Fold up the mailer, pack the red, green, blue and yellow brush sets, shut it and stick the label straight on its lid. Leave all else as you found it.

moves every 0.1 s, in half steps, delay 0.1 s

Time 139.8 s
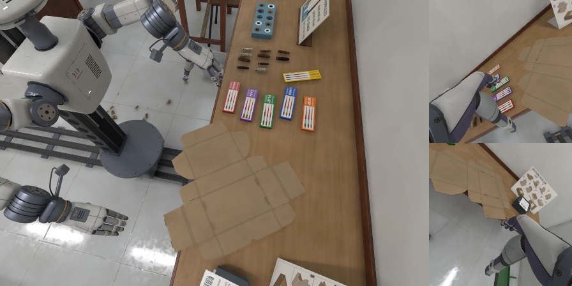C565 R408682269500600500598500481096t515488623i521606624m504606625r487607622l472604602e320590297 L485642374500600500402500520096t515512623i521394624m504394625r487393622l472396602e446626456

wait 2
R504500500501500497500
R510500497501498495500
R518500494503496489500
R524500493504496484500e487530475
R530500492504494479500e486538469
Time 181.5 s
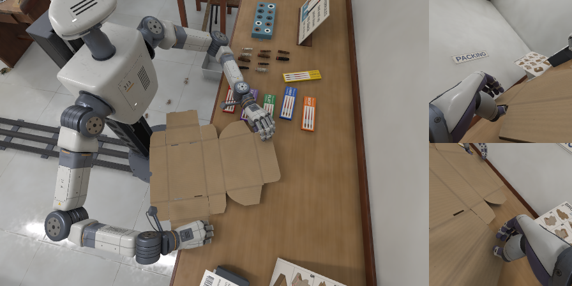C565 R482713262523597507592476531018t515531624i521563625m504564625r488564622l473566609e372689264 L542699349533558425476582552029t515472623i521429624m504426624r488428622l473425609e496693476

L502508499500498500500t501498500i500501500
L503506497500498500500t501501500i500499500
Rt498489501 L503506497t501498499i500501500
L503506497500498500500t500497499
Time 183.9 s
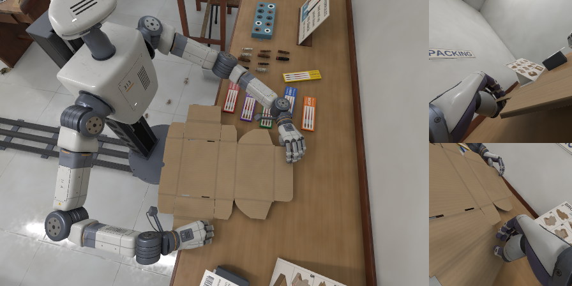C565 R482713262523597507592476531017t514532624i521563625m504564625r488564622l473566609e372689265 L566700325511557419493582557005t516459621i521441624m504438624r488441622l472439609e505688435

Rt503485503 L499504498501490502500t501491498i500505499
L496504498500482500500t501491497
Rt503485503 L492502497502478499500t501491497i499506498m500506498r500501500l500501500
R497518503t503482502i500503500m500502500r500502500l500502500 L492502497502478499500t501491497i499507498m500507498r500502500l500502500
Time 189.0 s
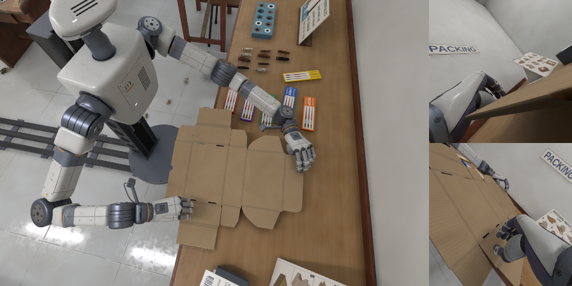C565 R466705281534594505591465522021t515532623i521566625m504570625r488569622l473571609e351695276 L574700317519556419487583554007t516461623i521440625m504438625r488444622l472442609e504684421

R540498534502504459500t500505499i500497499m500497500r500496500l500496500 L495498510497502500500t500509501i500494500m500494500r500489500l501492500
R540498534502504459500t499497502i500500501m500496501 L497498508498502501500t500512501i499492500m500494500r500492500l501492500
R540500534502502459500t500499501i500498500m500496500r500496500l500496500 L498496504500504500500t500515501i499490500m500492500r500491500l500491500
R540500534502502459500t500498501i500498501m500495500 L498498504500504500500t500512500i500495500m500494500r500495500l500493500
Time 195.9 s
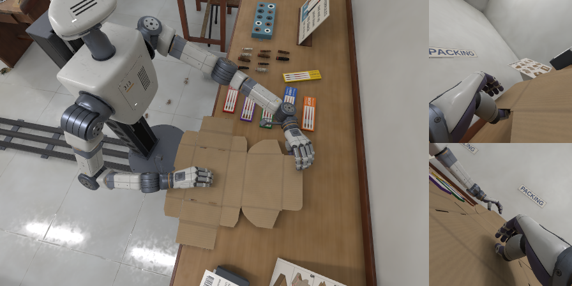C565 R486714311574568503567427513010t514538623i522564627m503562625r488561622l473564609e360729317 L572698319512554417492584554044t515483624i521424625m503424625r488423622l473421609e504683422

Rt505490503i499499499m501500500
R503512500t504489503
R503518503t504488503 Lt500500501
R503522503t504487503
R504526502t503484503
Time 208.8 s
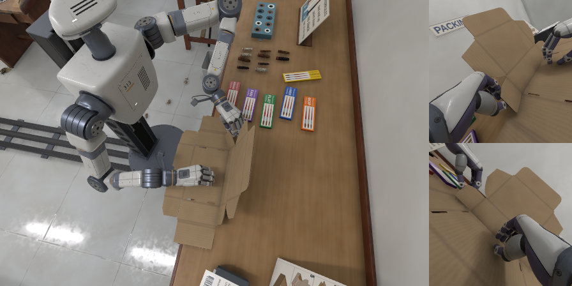C565 R487713311561579501578439515012t515534623i521561625m504561626r488561622l473564609e370731314 L511705356523587457442548566008t515465625i521442625m504441625r488440622l472439609e510645469

L451478450516472491500e516472359
L465482438513472497500e507480362
L476492429510472502500e497494365
Rt502470502 L490502424507472505500i500499500e492506380
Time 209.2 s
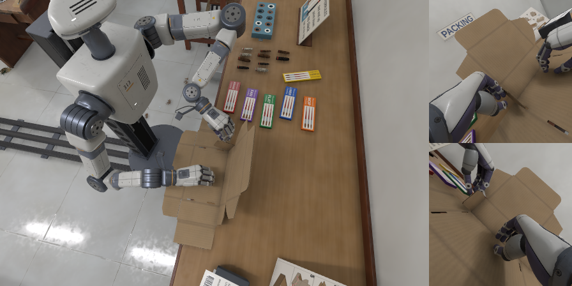C565 R487713311561579501578439516012t515534624i521561625m504561626r488561622l473564609e370731315 L503702347534589470432545558008t515465625i521443626m504441625r488440622l472439609e513641445

L500510423507470505500e484514384
L512518429505468506500i501498500e481522398
Re496504511 L520524435504468505500e480526412
L519520455503476503500
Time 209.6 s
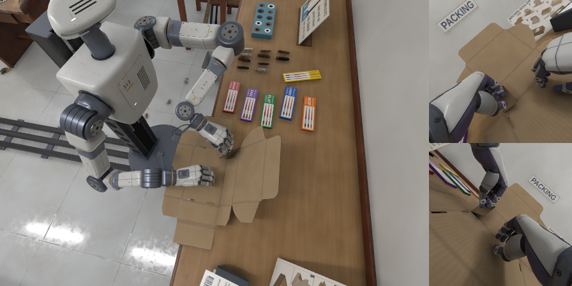C565 R487713311561579501578440516013t515534624i521561625m504561626r488561622l473564609e369730315 L503703334535591480420540544008t515465625i521442625m504441625r488440622l472439609e511643423

R503522497t502469502i500502500m500502500r500502500l500502500 Li500498500
R502510499t502468502 L484490503500498503500
R497494500t502466502i500504500m500504500r500504500l500504500 L455472518501504504500
R493480501t501466501 L432458525501506504500e496474495
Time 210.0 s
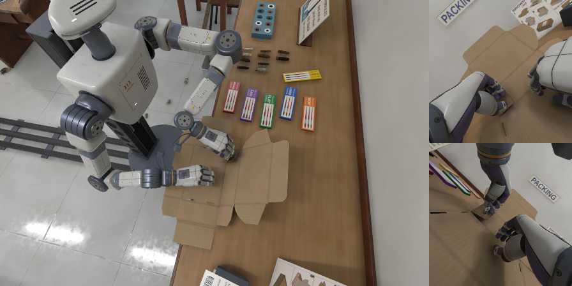C565 R487712311561579501578440516017t516531624i521563625m504563626r488563622l473566609e370731315 L503704331535592484416539539009t515465625i521441625m504441625r488440622l472439609e509646415

R489470499t501468500i500504500m500504500r500504500l500504500 L424454528504506505500i500501500e495468494
R490466498 L424454528504506505500e492474488
R492462499t500489499 L428458527504504505500e493482485
R496470501t499510501 L450470519e495484488
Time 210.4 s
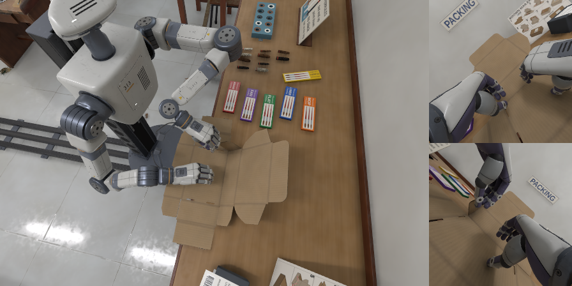C565 R485706311560580501579441515053t517499625i521567625m504567626r488567622l473570609e372731313 L488695336532594484417535543009t515465625i521441625m504441625r488440622l472439609e508641415

Rt499524500 L474488509501502502500
Rt499524499 L494498502
R502500499t499516499
hold
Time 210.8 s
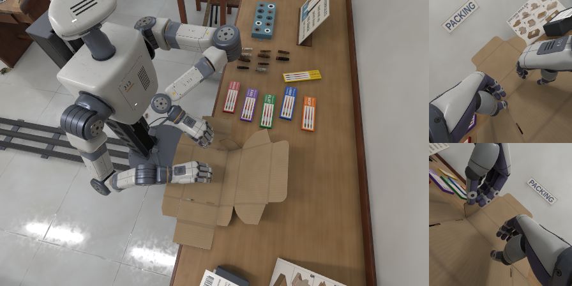C565 R485703311560580501579441515031t515522625i521567625m504568626r488568622l473570609e374731311 L483692338531594484417534544009t515465625i521441625m504441625r488440622l472439609e507639413

hold
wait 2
L498500501
hold
hold
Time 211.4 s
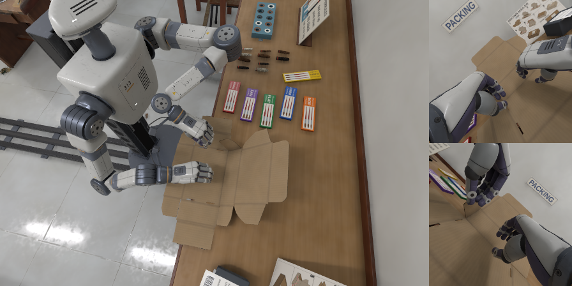C565 R485703311560580501579441515026t515526625i521567625m504568626r488568622l473570609e374730311 L483692339531594484417534544009t515465625i521441625m504441625r488440622l472439609e507639413

L500502500
hold
R500498500 L500500500
R500492500e498492501 L500492500e500492500
R500482500e498482501 L500482500e500480500
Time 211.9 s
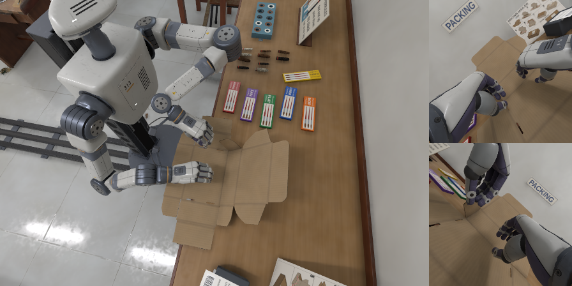C565 R485703311560580501579441515026t515526625i521567625m504568626r488568622l473570609e374730311 L483693339531594484417534544009t515465625i521441625m504441625r488440622l472439609e507639413

R500470500e497470503 L500470500e500468500
R500460500e498460501 L500460500e501460502
R500448500e502452499 L500448500e501450502
R500440500e506450495 L500440500e500446503
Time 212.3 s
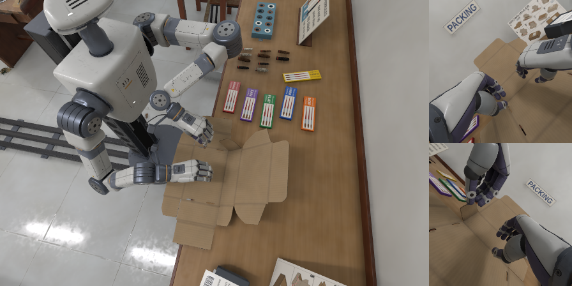C565 R485698311560580501579441515026t515526625i521567625m504568626r488568622l473570609e375725311 L483687339531594484417534544009t515465625i521441625m504441625r488440622l472439609e507634413

R500442500e506452495 L500442500e500446503
R500448500e503452497 L500448500e500450503
R500452500e498454501 L500452500e500454500
R500452500e498452501 L500452500e500452500
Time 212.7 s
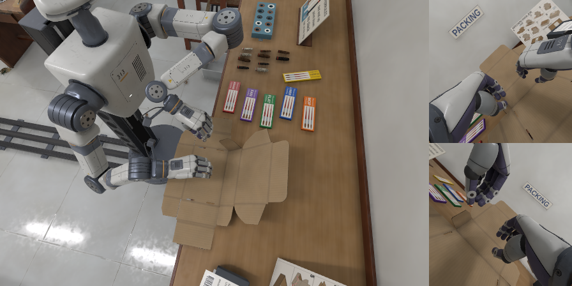C565 R485687311560580501579441515026t515526625i521567625m504568626r488568622l473570609e376716310 L483676339531594484417534544009t515465625i521441625m504441625r488440622l472439609e507624413

R500452500e498452501 L500452500e500452500
R500452500e500452500 L500452500e500450500
R500454500e498454501 L500454500e500454500
R500454500e498454501 L500454500e500454500
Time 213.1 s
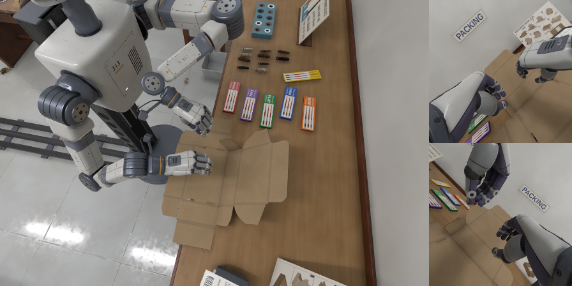C565 R485677311560580501579441515026t515526625i521567625m504568626r488568622l473570609e376706310 L483667339531594484417534544009t515465625i521441625m504441625r488440622l472439609e507614413

R500452500e498452501 L500454500e500454500
R500452500e497450500 L500452500e500452500
R500454500e497452500 L500454500e500452500
R500454500e500454500 L500454500e500452500
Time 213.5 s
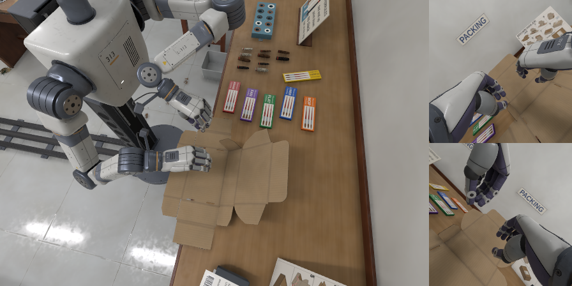C565 R485668311560580501579441515026t515526625i521567625m504568626r488568622l473570609e376697310 L483657339531594484417534544009t515465625i521441625m504441625r488440622l472439609e507605413

R500454500e498454501 L500454500e500454500
R500452500e498452501 L500452500e500452500
R500452500e498452501 L500452500e500452500
R500454500e498452501 L500452500e500452500
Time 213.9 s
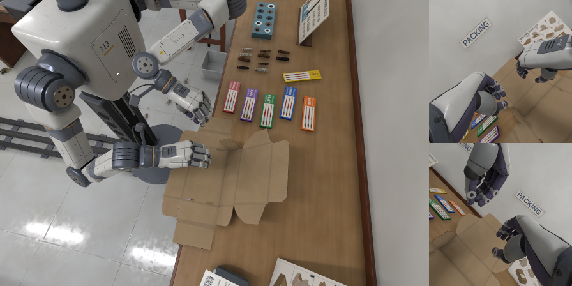C565 R485659311560580501579441515026t515526625i521567625m504568626r488568622l473570609e375688310 L483649339531594484417534544009t515465625i521441625m504441625r488440622l472439609e507596413

R500458500e495454504 L500458500e500456500
R500468500e490456506 L500468500e500462497
R500480500e492470507 L500480500e500474497
Re495488504 L500492500
